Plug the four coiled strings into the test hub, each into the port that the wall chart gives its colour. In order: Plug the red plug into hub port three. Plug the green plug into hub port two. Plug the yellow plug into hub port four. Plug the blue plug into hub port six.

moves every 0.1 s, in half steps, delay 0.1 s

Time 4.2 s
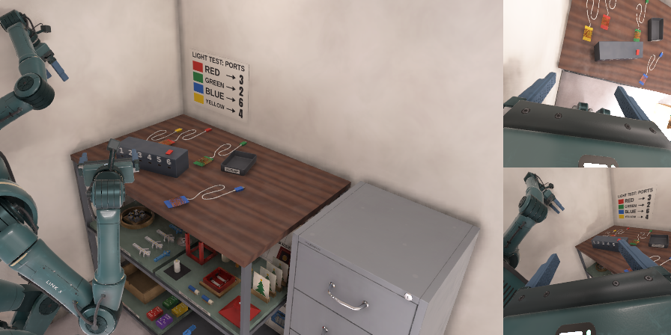C529 R412630509476507597597502524110e416700439 L335620628537590523576485436110e347608559

hold
B502500497
B507498489
B513496477
B520494466
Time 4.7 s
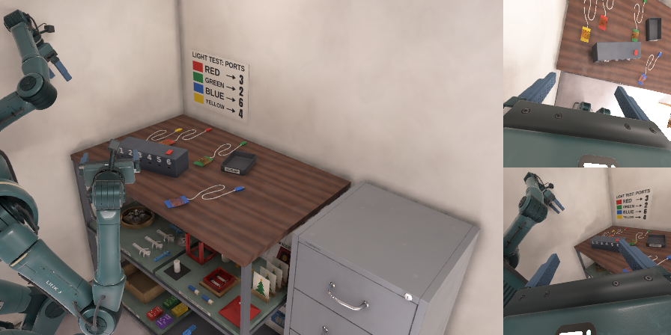C529 R415630507478507597598502522110e417700438 L340620629538590522574485434110e349607559

B526493456
B531491447
B535489439
B539487432
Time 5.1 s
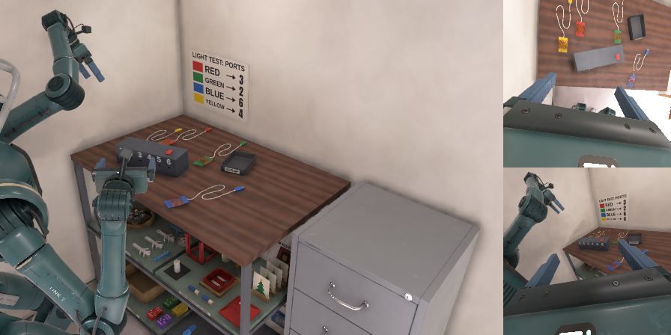C529 R428630498492507599600502508110e420700430 L372620629541590517564485424110e369607559

B542486428
B543486425
B544486423
B543486424
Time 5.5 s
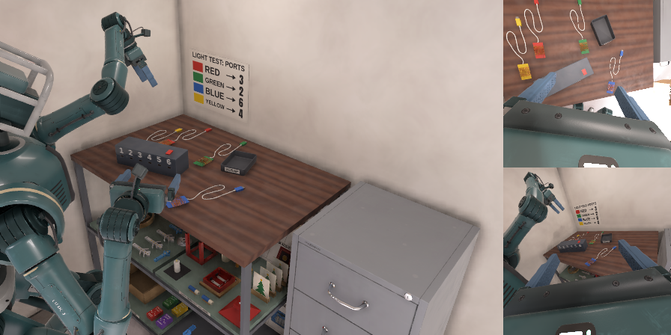C529 R448630480515507599599502485110e424700416 L422620620543590507545485412110e402608553

B543486426
B541487429
B537488435
B533489443
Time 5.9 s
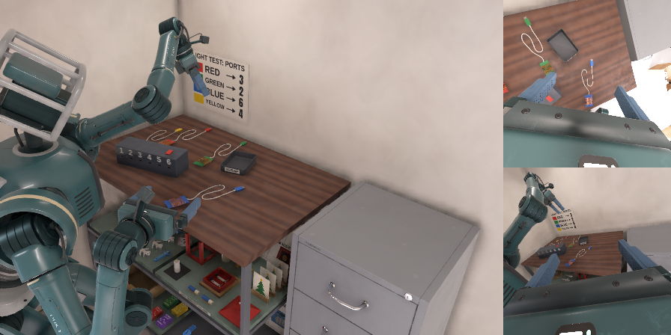C529 R462631458537507593593503463110e424700401 L469620600544590497524485404110e435608539

B529491450
B523493459
B517495470
B511497481
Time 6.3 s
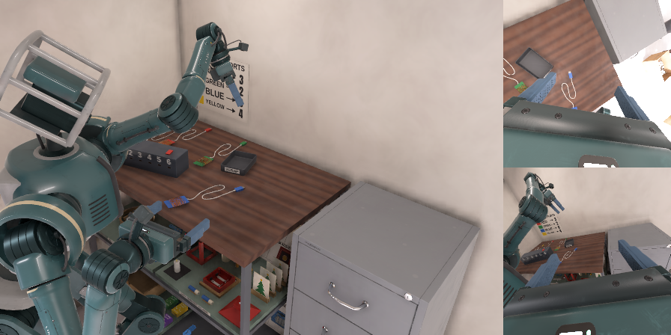C529 R468631442550507587587503450110e422700390 L495620582543590491510485402110e454608525

B505499492
hold
hold
hold
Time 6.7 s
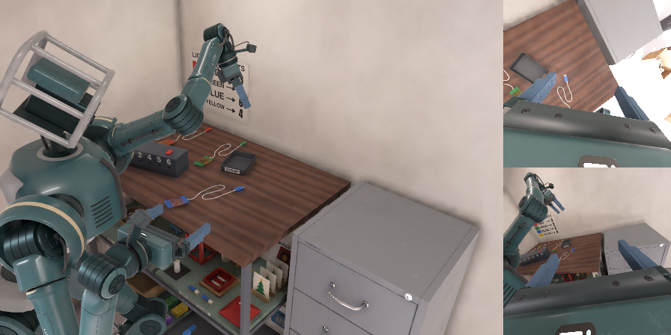C529 R469630440551507585586502448110e422700388 L499620579543590490508485401110e458608521

hold
hold
L495506511501498498460
L489512523503496499460e496492503
L481524544504490497460e491482505
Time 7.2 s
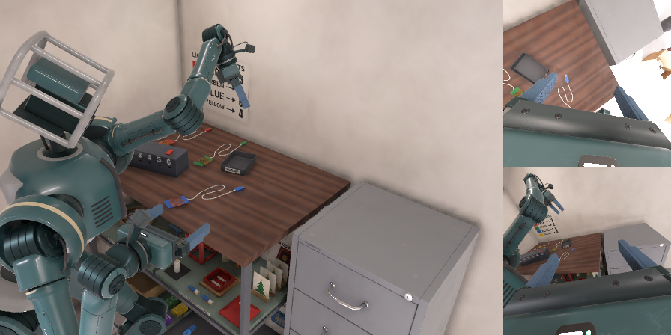C529 R469630440552507585586502448110e422700388 L498621581543590491509486401102e458608522

L472532562504486495460e491478509
L467542577507484495460e503490521
L462546586507484495460
L461550590507482495465
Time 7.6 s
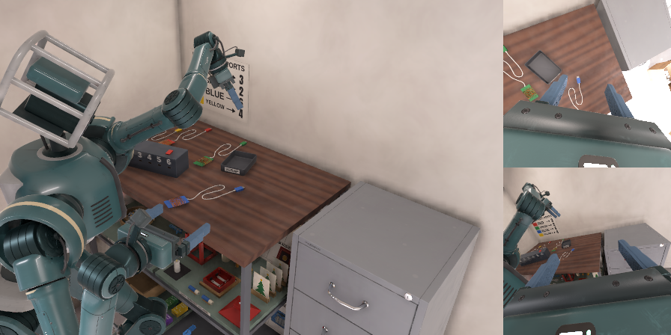C529 R469630440552507585586502448110e422699388 L492629595547588499518489402066e457604524

L458548591508482493500
L459546589508482493500
L461548590507482495500
L461548590507482495500
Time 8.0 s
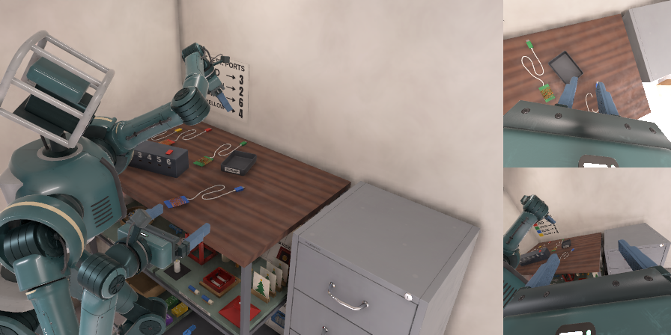C529 R469630440552507585586502448110e422700388 L483640615551585510531492405035e462606535

L459548589507482495500
L459546589510480494500
L458546591510480494500
L459548589507482495500
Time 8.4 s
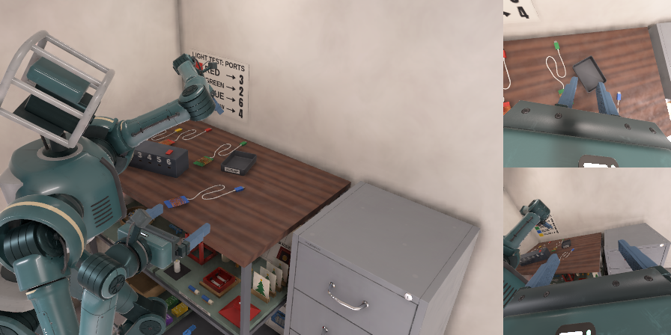C529 R469630440552507585586502448110e422700388 L474650635553582522544496410035e464609549

L459548589507482495500
L459546589508482493500
L459546589508482493500
L459546589508482493500
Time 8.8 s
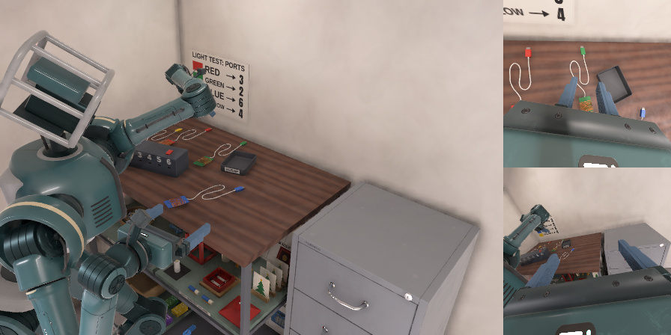C529 R469630440551507585586502448110e422700388 L464661655553578533556498417035e464614565

L459546589507482495500
L458546591507482495500
L458546591510482494500e473526569
L459548589510480494500e470528566
